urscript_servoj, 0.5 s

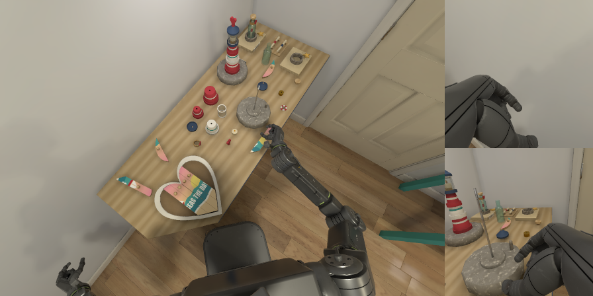R joints 15 37 -29 108 -7 -57 111, 586 -234 977, 64 41 -66, 61 -78 11, 17, tips 12 19 105, 13 59 105, 5 37 63, -8 34 55, -18 33 50. L joints -48 13 55 120 22 -37 88, 221 600 961, 76 8 -64, 11 -99 0, 24, tips 12 -14 105, 12 -64 105, 5 -37 62, -8 -34 56, -18 -33 50. Torso joints 819. Base. Camera 245 7 1792, 34 -4 -94, -20 -98 -3
servoj([0.2539, 0.6492, -0.5024, 1.8930, -0.1258, -0.9928, 1.9420]) # right
rq_move(202) # right
set_thumb([0.012, 0.019, 0.105]) # right
set_index([0.013, 0.059, 0.105]) # right
set_middle([0.005, 0.037, 0.063]) # right
set_ring([-0.008, 0.034, 0.055]) # right
set_little([-0.018, 0.033, 0.050]) # right
servoj([-0.8305, 0.2217, 0.9577, 2.0857, 0.3917, -0.6473, 1.5352]) # left
rq_move(180) # left
set_thumb([0.012, -0.014, 0.105]) # left
set_index([0.012, -0.064, 0.105]) # left
set_middle([0.005, -0.037, 0.062]) # left
set_ring([-0.008, -0.034, 0.056]) # left
set_little([-0.018, -0.033, 0.050]) # left
set_torso([0.819])
set_base([0.000, 0.000, 0.0000])

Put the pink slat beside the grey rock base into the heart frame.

servoj([0.2514, 0.5728, -0.4863, 1.5471, -0.1633, -0.8081, 2.0583]) # right
rq_move(201) # right
set_index([0.012, 0.059, 0.105]) # right
set_ring([-0.009, 0.034, 0.056]) # right
set_little([-0.017, 0.033, 0.050]) # right
servoj([-0.8298, 0.2213, 0.9569, 2.0839, 0.3913, -0.6455, 1.5347]) # left
rq_move(181) # left
set_ring([-0.008, -0.033, 0.056]) # left
set_little([-0.017, -0.033, 0.050]) # left
set_base([0.000, 0.000, 0.0001])
